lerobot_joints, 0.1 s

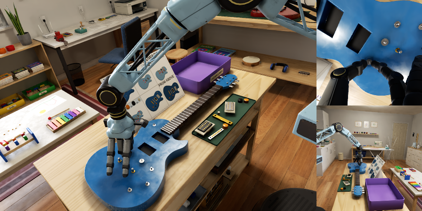R joints -52 56 -4 77 4 47 -86, 591 610 74, 1 0 -100, -67 74 -1, 9, tips 0 -17 176, 30 123 159, 0 15 178, -30 122 159. Torso joints 564. Camera -12 812 698, 70 -43 -57, -59 -80 -12
{"j1.pos": -51.6, "j2.pos": 55.8, "j3.pos": -4.3, "j4.pos": 76.6, "j5.pos": 4.3, "j6.pos": 47.4, "j7.pos": -86.1, "grip.pos": 6, "thumb_x.pos": 0.0, "thumb_y.pos": -17.4, "thumb_z.pos": 175.9, "index_x.pos": 30.3, "index_y.pos": 122.6, "index_z.pos": 158.9, "middle_x.pos": 0.0, "middle_y.pos": 15.2, "middle_z.pos": 178.3, "ring_x.pos": -30.3, "ring_y.pos": 122.1, "ring_z.pos": 159.4, "t1.pos": 563.9}

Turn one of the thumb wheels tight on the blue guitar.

{"j1.pos": -50.3, "j2.pos": 56.7, "j3.pos": -2.3, "j4.pos": 76.0, "j5.pos": 2.5, "j6.pos": 47.3, "j7.pos": -91.7, "grip.pos": 7, "thumb_x.pos": 0.0, "thumb_y.pos": -17.6, "thumb_z.pos": 176.4, "index_x.pos": 30.3, "index_y.pos": 125.7, "index_z.pos": 155.8, "middle_x.pos": 0.0, "middle_y.pos": 16.0, "middle_z.pos": 178.4, "ring_x.pos": -30.3, "ring_y.pos": 125.4, "ring_z.pos": 156.2, "t1.pos": 563.9}
